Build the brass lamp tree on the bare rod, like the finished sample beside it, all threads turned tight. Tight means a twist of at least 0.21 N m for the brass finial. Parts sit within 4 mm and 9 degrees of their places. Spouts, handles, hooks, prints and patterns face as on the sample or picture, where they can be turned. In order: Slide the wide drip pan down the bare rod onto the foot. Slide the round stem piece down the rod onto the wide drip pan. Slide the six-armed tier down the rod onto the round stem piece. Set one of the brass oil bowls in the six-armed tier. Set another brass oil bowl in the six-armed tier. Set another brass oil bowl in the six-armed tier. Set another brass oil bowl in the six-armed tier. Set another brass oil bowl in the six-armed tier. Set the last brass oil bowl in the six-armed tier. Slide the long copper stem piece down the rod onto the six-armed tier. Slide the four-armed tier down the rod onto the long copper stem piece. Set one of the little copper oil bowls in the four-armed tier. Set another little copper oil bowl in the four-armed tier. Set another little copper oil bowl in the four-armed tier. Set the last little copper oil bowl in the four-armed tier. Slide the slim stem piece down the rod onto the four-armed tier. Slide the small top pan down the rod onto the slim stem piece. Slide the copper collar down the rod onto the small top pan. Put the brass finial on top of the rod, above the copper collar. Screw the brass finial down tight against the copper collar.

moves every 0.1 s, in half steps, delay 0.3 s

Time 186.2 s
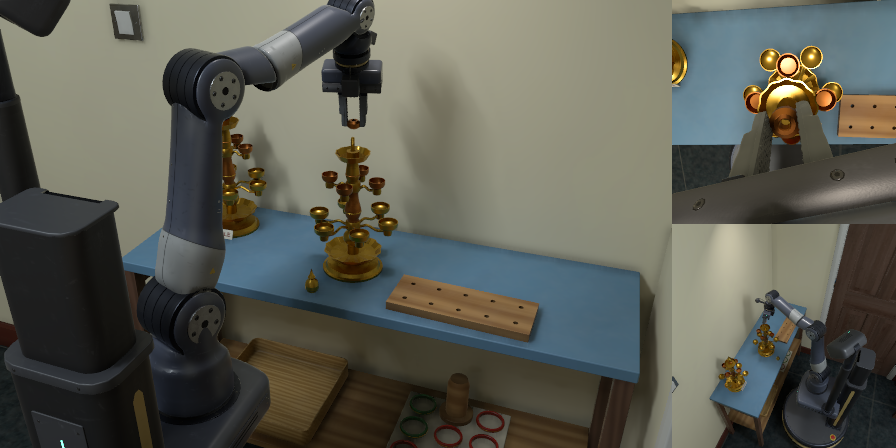C528 R511616571504597525599500485025e452573495

R498510499
R498520499
R498524499
R498522499
R498522499
R500524500
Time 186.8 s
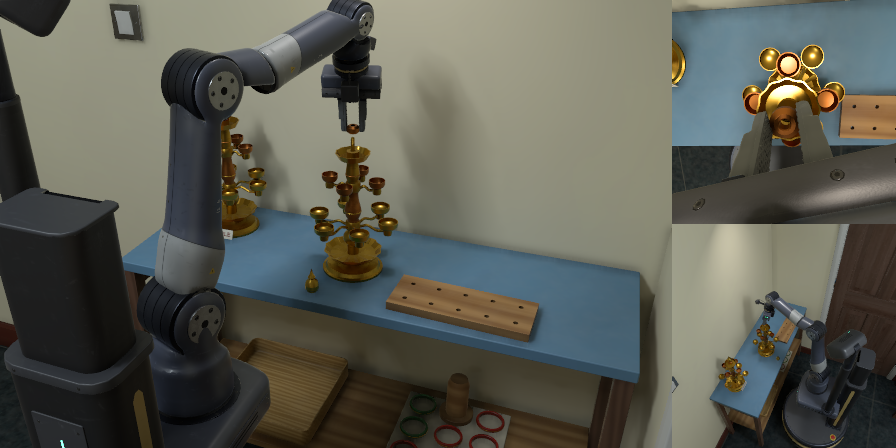C528 R511619571504597525599500485025e451573494

R501526498
R501528498
R500520497
R498508499500500500517
hold
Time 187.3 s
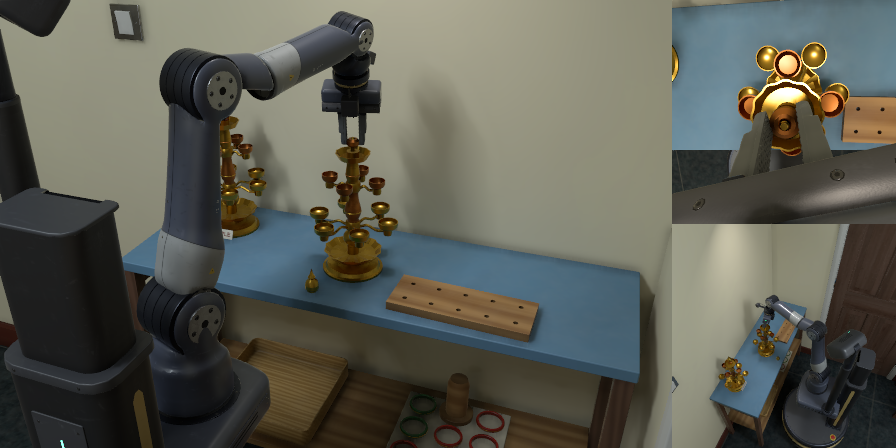C528 R511626571504597525599500485025e451573494

hold
hold
hold
hold
hold
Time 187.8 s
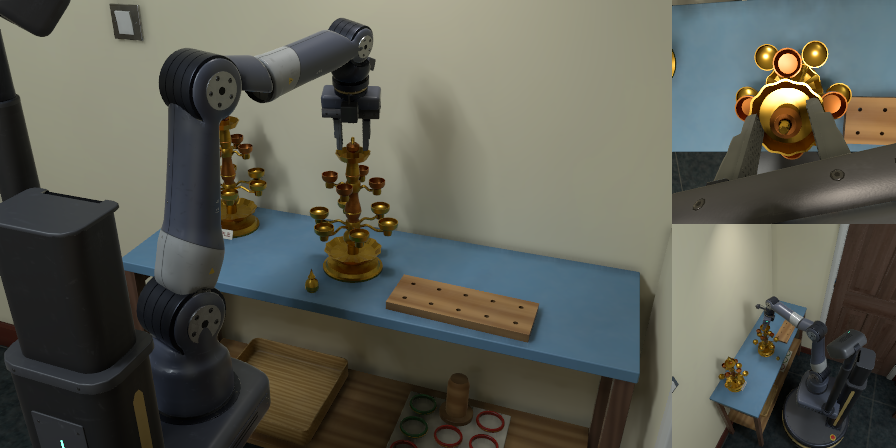C528 R510628571504597525599500485042e451573493

hold
hold
R498500499
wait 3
R501484498
R500466497
R494452491502502501500
R488444483503502500500
R476460465506502499500
R464488445508502499503
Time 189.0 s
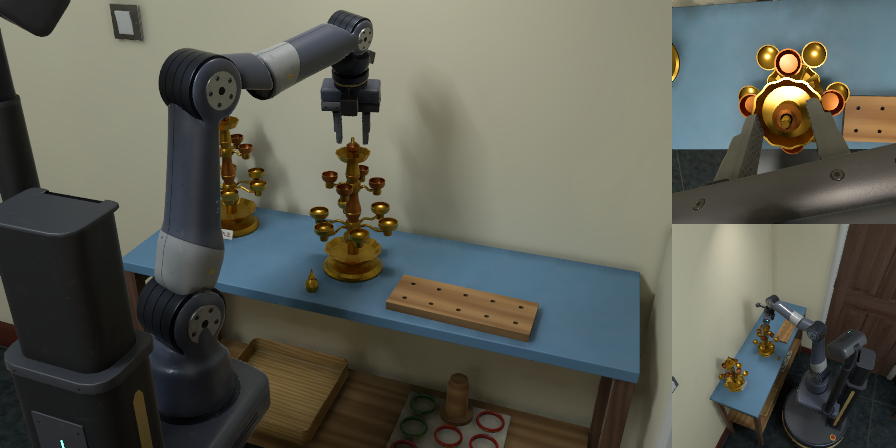C528 R510622570504597526599500484042e450573493

R457522435508502499500
R455552436508502499500
R461576448508504499500
R467590458506504499500
R472594467506502499500
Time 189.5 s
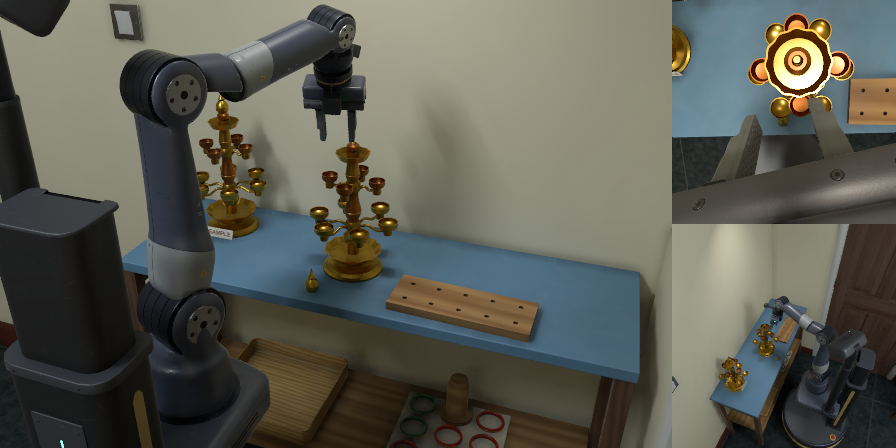C528 R500623556506594533598500483045e437571478

R475598474506500499500
R477598478506502499500
R477598480
R479602482504502498500
R481602486506500499500
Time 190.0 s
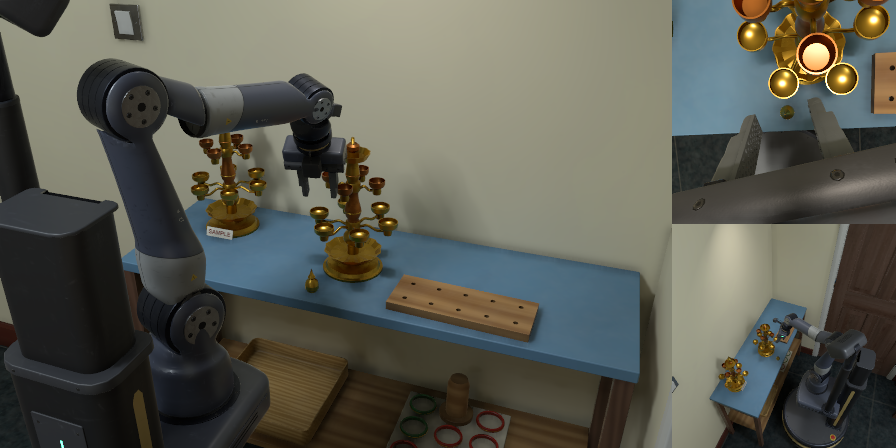C528 R492649548507592538598500480045e428571470

R487596490
R492586497503500500500
R496560502
R498534503
R500514503
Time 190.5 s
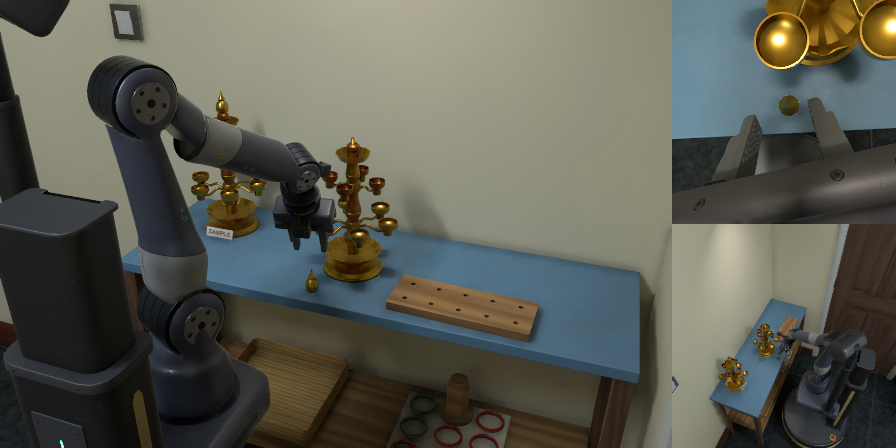C528 R488673544508591541598500480045e431571473

R500504500
hold
hold
hold
hold
R502500501
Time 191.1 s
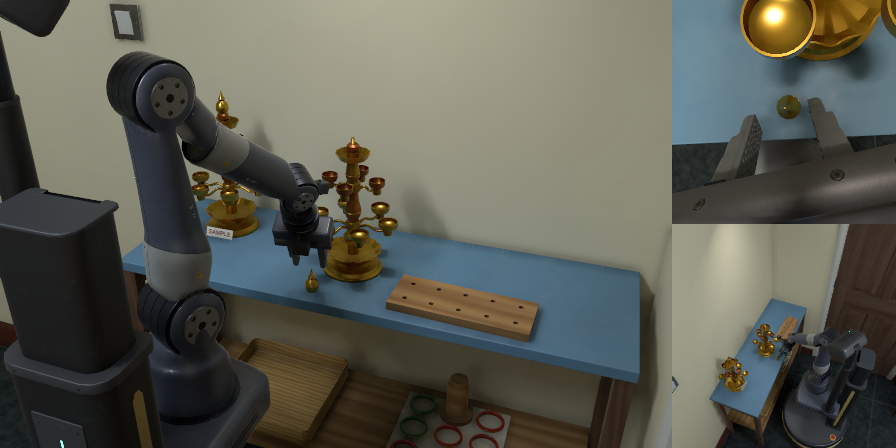C528 R488680545508590542598500480045e437571478

hold
R502500501
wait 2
R501508506
R503522510
R503544512
R504560515
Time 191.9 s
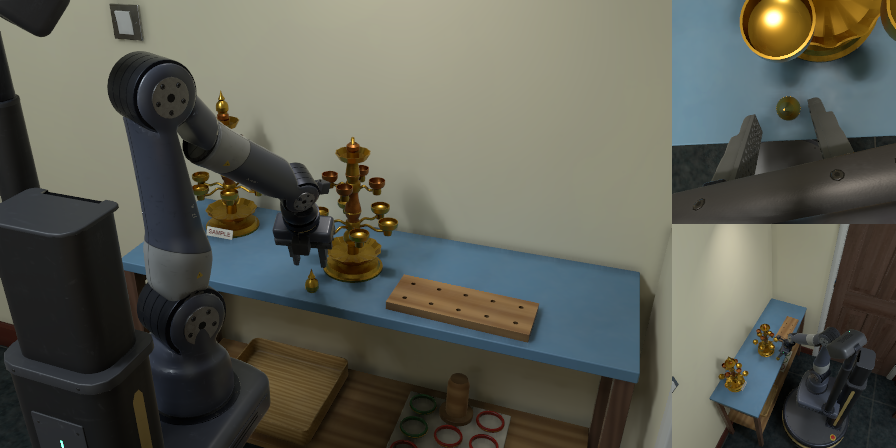C528 R488681545508590542598500480045e438571479

R503558512
R502544504
R500524500
R500510500
hold
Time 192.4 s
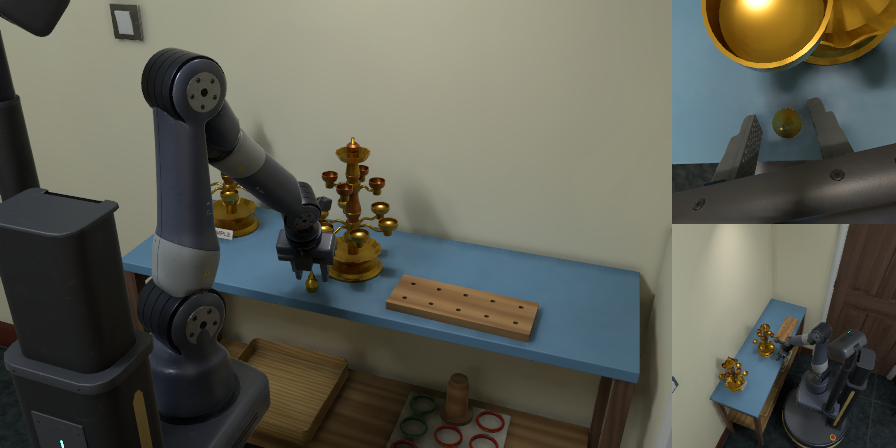C528 R489692549508590542598500480045e447572488

hold
R500500500500502500460
R500500500500502500460
R500500500500500500462
hold
